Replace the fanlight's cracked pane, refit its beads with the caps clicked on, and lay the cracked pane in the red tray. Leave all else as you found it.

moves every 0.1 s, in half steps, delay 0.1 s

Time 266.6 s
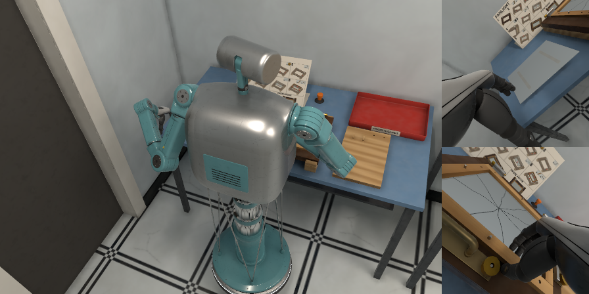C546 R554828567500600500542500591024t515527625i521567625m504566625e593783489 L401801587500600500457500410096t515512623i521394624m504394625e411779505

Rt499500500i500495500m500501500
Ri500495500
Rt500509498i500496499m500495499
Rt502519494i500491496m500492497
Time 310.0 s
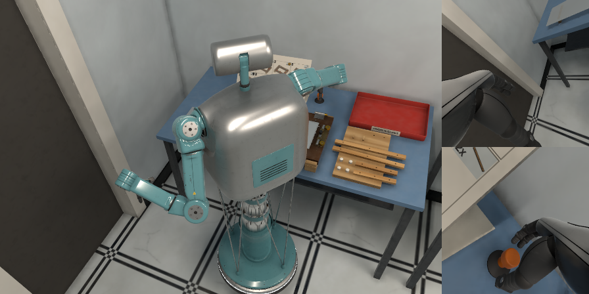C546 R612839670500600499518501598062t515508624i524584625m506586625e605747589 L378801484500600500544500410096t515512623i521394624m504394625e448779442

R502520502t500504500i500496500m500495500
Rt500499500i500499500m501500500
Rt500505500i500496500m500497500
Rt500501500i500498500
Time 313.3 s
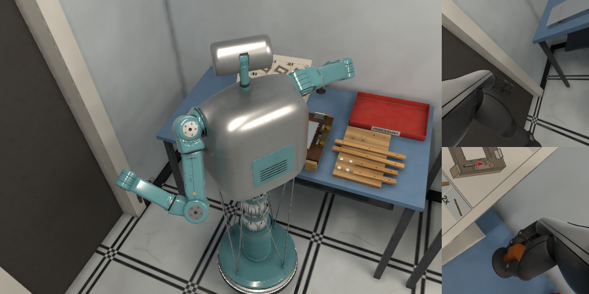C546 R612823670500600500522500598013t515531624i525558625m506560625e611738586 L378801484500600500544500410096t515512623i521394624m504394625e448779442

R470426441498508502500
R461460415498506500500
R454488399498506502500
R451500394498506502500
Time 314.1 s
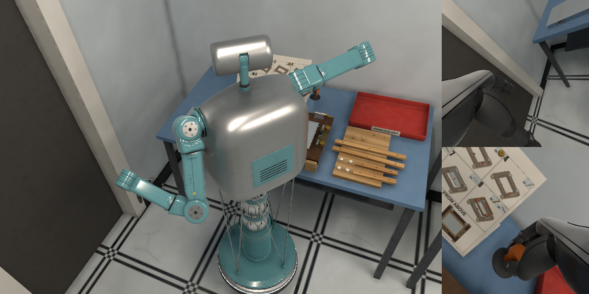C546 R595810636500600500531500595013t515531624i523559626m506560625e622712572 L378801484500600500544500410096t515512623i521394624m504394625e448779442

R410504438496506500500
R397502465496508500500
R391502488498508502500
R387500506498506502500
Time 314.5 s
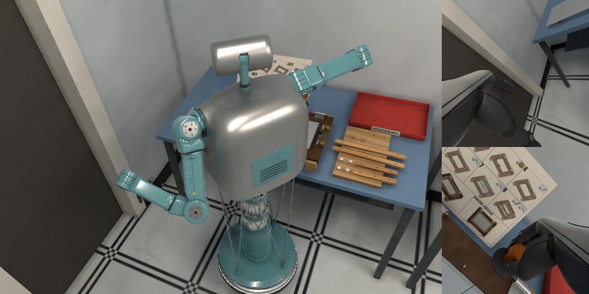C546 R576810625499600499536502593013t515531624i523559626m506560625e621717575 L378801484500600500544500410096t515512623i521394624m504394625e448779442

R386500516498506500500
R387500520498506500500
R389502520500506500500
R389500520500506500500
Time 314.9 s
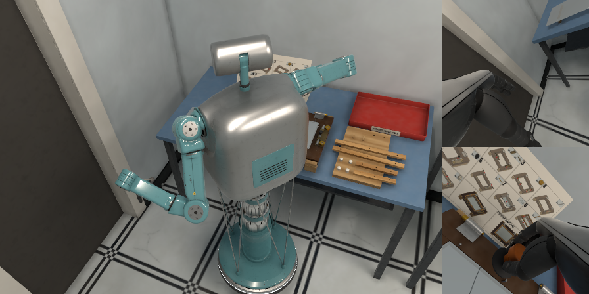C546 R552810628499600498540503592013t515531624i523559626m506560625e612735586 L378801484500600500544500410096t515512623i521394624m504394625e448779442

R387500520500506500500e408564555
R387500520500506500500e400552552
R389500520500506500500
R389500519500506500500
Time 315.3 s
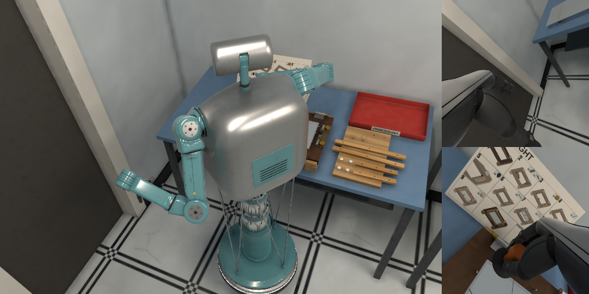C546 R529810632499600497544503590013t515531624i523559626m506560625e593749598 L378801484500600500544500410096t515512623i521394624m504394625e448779442

R387498518500506502500
R387500518500504502500
R389500520500504500500
R389500520500506500500e384506514
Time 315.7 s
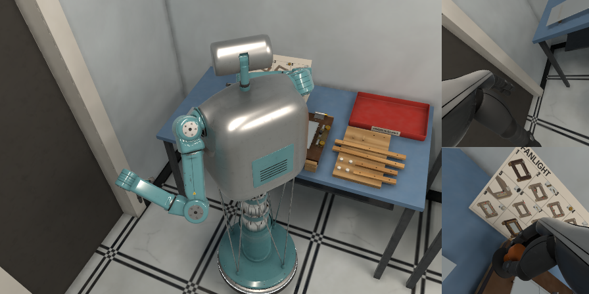C546 R506810636498600497548504588013t515531624i523559626m506560625e570756604 L378801484500600500544500410096t515512623i521394624m504394625e448779442

R389498519500506500500e383498506
R391498519502506500500e384492498
R406498516502504502500
R428500513502504502500
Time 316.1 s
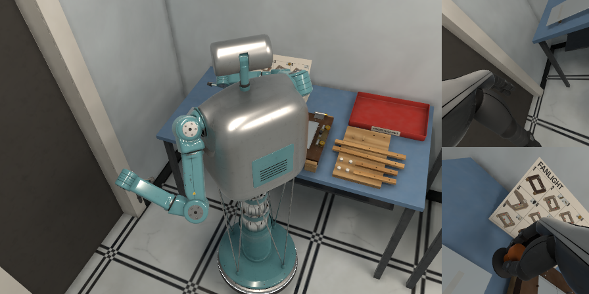C546 R483810640499600497552504585013t515531624i523559626m506560625e545756605 L378801484500600500544500410096t515512623i521394624m504394625e448779442

R457500510
R481500504
hold
hold
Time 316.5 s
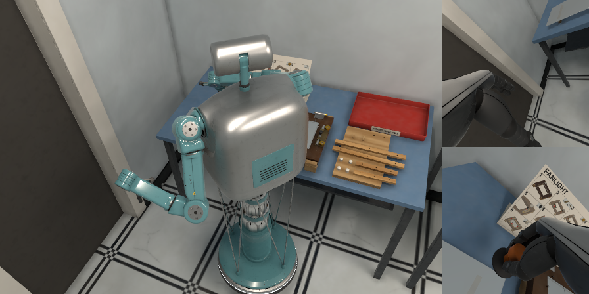C546 R475810642498600497553504585013t515531624i523559626m506560625e533755603 L378801484500600500544500410096t515512623i521394624m504394625e448779442

hold
hold
B495497500
B488492500
B479485500
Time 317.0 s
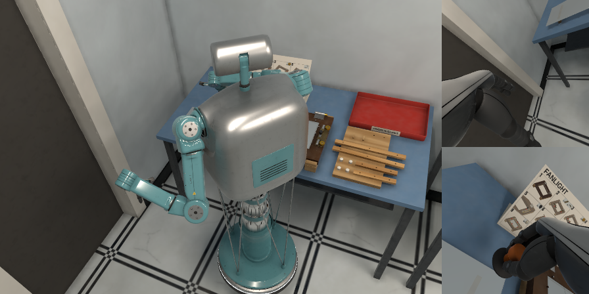C546 R476810642498600497553504585013t515531624i523559626m506560625e534755603 L378801484500600500544500410096t515512623i521394624m504394625e449779442

Rt502524491i498485494m500489495 B470480500
B463475501
B457470501
B452467501
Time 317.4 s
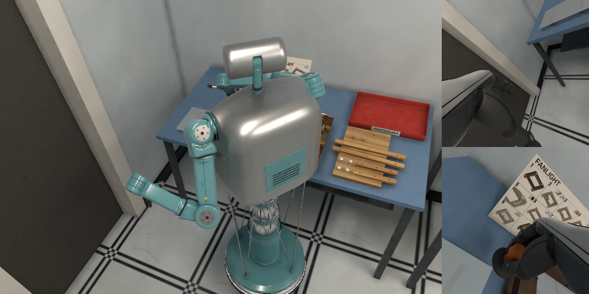C546 R488810634498600497553504585013t515531624i525558625m506560625e547755596 L391801477500600500544500410096t515512623i521394624m504394625e461779435

B448465501
B445463501
B444462500
B445462500
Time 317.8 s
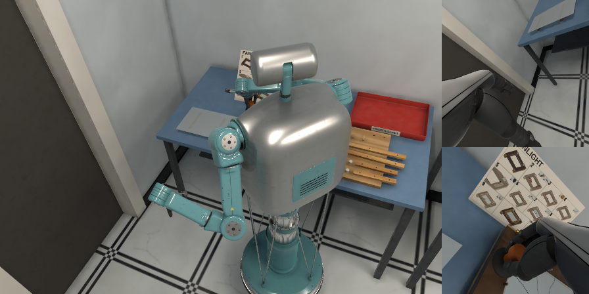C546 R512810621498600497553504585013t515531624i525558625m506560625e570755583 L415801463500600500545500411096t515512623i521394624m504394625e485779421

B448464501
B451466501
B455470501
B461474501
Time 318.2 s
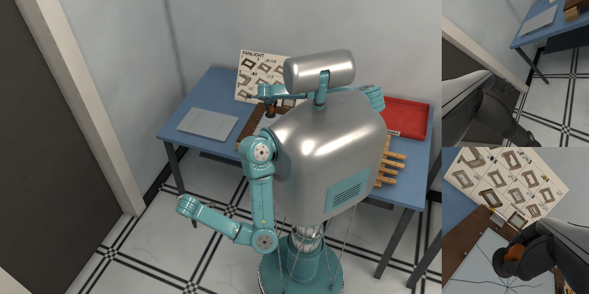C546 R536810607498600497552504585013t514531624i525558625m506560625e595755569 L440801449500600500545500411096t515512623i521394624m504394625e510779408

Rt504524491 B468478501
B476483500
B484489500
hold
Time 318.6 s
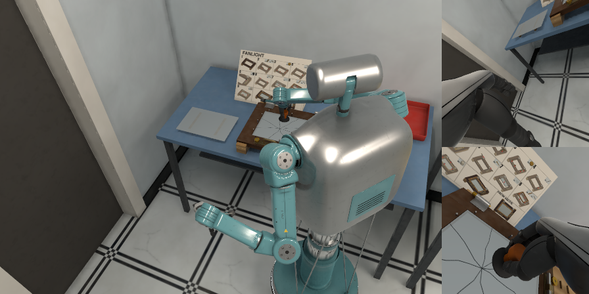C546 R552810598498600497552504585013t515531624i525558625m506560625e610755561 L455801440500600500545500411096t515512623i521394624m504394625e526779399

hold
hold
hold
Ri496485494
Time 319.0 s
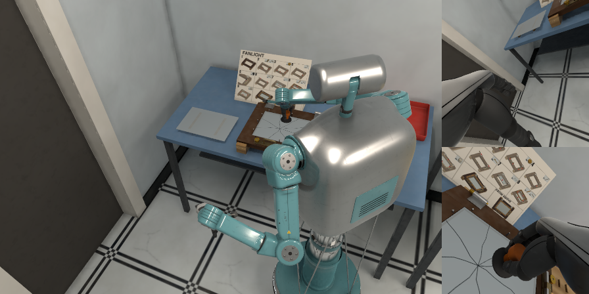C546 R552810598498600497552504585013t515531624i525558625m506560625e612755560 L456801440500600500545500411096t515512623i521394624m504394625e527779398

hold
hold
R500516500
R500534498
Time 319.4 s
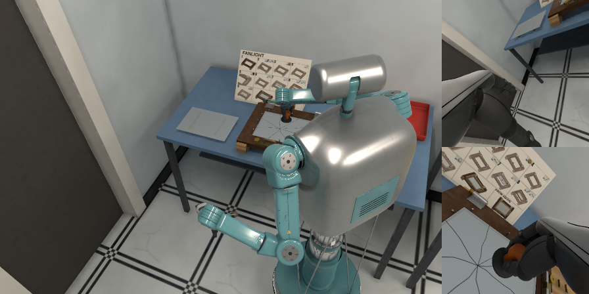C546 R553810598498600497552504585013t515531624i525558625m506560625e612755560 L457801440500600500545500411096t515512623i521394624m504394625e527779398

R500552498
R498560498
R500552500
R500536500
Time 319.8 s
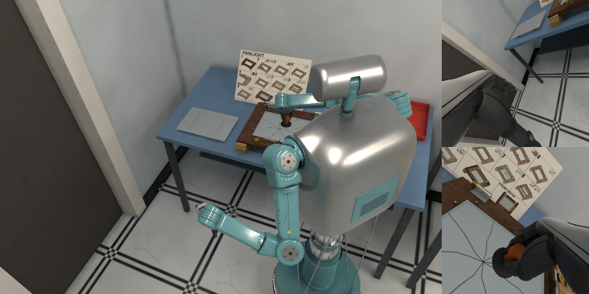C546 R553819597498600497552504585013t515531624i525558625m506560625e610759557 L457801439500600500545500411096t515512623i521394624m504394625e527779398

R500524500
R500520500
R500518500
R500518500t505524491
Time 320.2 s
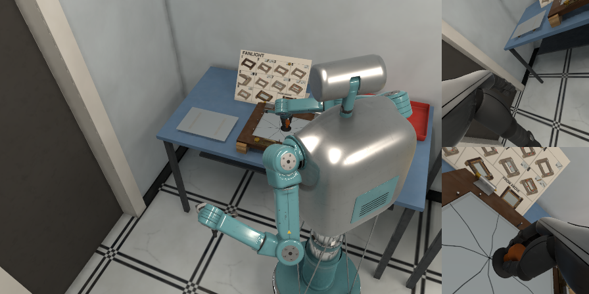C546 R553826597498600497552504585013t515531624i525558625m506560625e609761555 L457801439500600500545500411096t515512623i521394624m504394625e527779398

R502516498498500500500
hold
R500506498498500500500
R500498496502502498500
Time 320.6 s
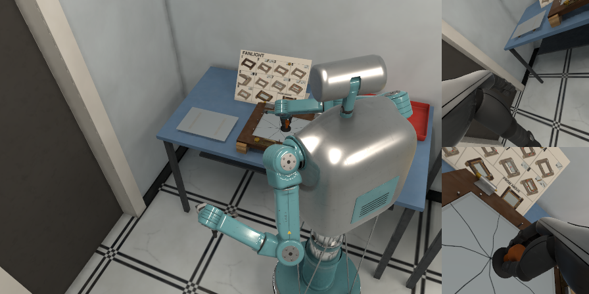C546 R553826598498600498552503585013t516530624i525557625m506559624e608761555 L457801439500600500545500411096t515512623i521394624m504394625e527779398

R500488496504502496500
R500478496504500496500
R498470498504500496500
R498464498504500498500e501484512
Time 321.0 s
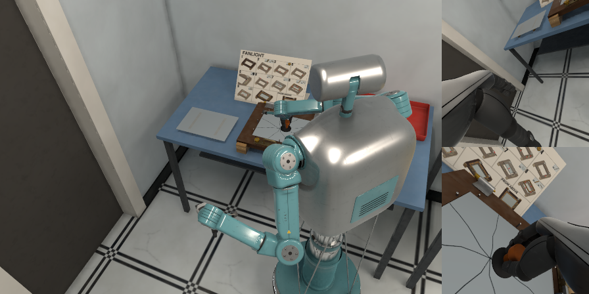C546 R553825597500600501553499585013t516530624i525558625m506559625e608761555 L457801440500600500545500411096t515512623i521394624m504394625e527780398

R498458500
R500444500
R500436500
R500438500
